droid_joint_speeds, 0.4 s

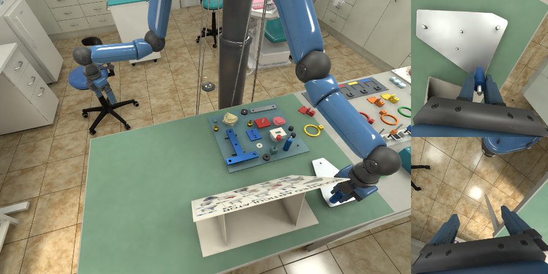R joints 24 15 88 0 -103 -24, 492 -397 111, 0 0 -100, 0 100 0, 94. L joints 55 41 38 0 -79 -87, 406 685 72, 0 0 -100, 53 85 0, 24. Torso joints 815. Base. Camera 870 462 761, -51 -36 -79, -53 85 -4

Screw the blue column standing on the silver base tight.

[0.00, 0.00, 0.00, 0.00, 0.00, 0.00, 0.00, 0.00, -0.01, 0.01, 0.00, 0.00, -2.14, 0.78, 0.000, 0.000, 0.000, 0.000]
